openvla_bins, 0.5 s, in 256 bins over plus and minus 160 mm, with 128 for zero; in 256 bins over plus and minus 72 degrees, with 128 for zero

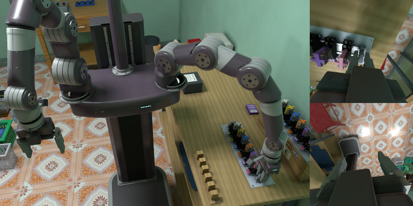R -355 154 856, 3 76 65, -99 13 -10, 94. L 444 301 1086, 4 76 65, 16 64 -75, 20. Base. Camera 985, -3 -76 -65

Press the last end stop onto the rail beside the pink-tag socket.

128 128 128 128 128 128 255 127 114 117 128 128 128 54 128 128 128
